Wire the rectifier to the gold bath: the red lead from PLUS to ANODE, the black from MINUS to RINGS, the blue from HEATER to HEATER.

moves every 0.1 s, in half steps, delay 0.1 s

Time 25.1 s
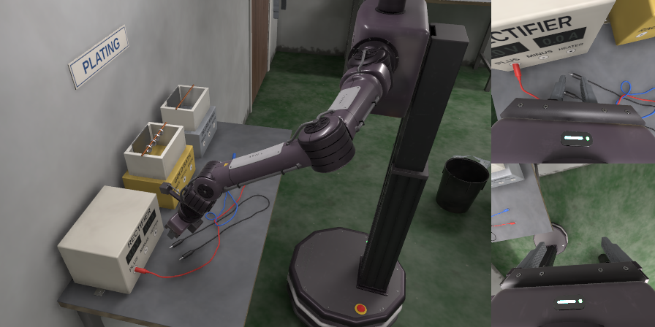C538 R535620650500600500531500595110e608548631 L450708442458586527555501584028e543608407

L554498598500534500500
L554500598500534500500
L554500598500532500500
L554500598502532501500e476500513
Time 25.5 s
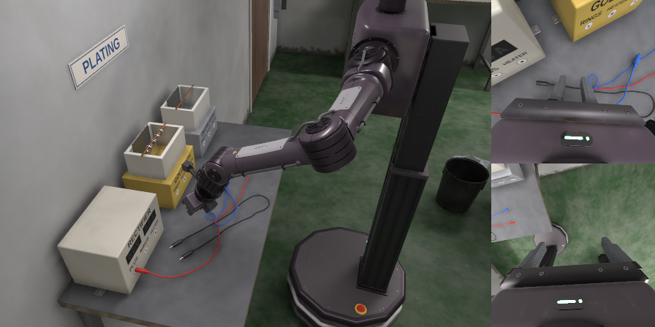C538 R535620649500600500531500595110e608548631 L462708464467587537575501567028e543608407

L554500598502534501500e472506518
L552498597500534500500e469512521
L558504595501534498500e463514527
L555502596500532500500
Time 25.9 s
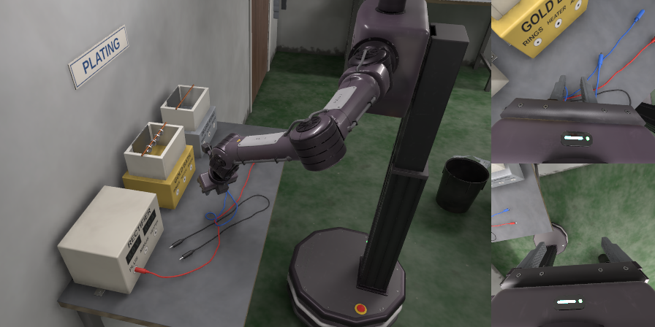C538 R535620650500600500531500595110e608548631 L474709486477587544589500545028e538610410

L555502596500532500500
L555502596500534500500
L556504594500534500500
L556504594500534500500e451518555
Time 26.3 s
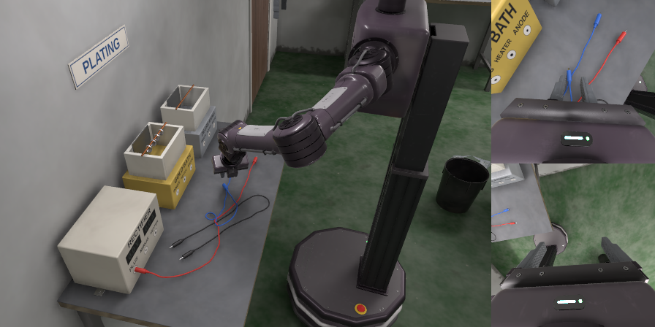C538 R535620650500600500531500595110e608548631 L486710507489587549598500521028e529613418

L556504594500534500500e451516559
L556504594500532500500e451514567
L556504592500532500500
L550502586500530500500
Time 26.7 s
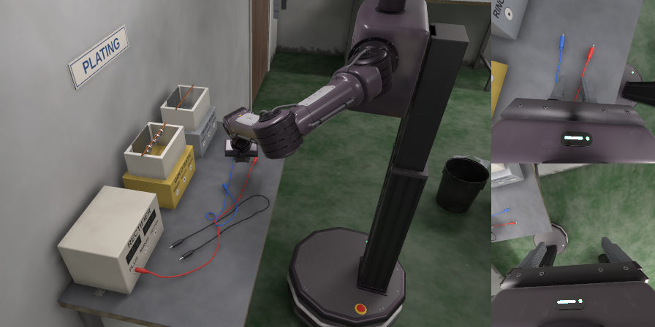C538 R535620650500600500531500595110e608548631 L498711529502587550600500495028e519617431

L545504576500526500500
L534502554502520501500
L519500530502512501500
L511498512
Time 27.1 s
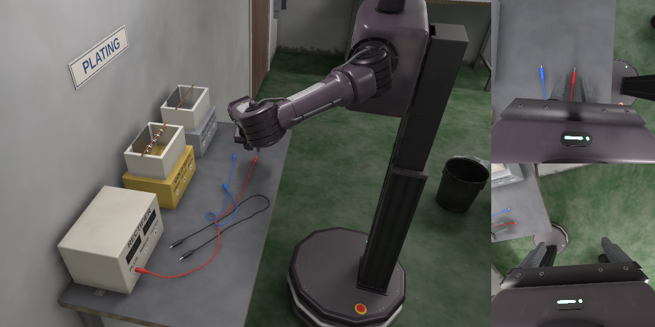C538 R535620650500600500531500595110e608548631 L508712546512587548597500475028e512620444

hold
hold
hold
L501500498
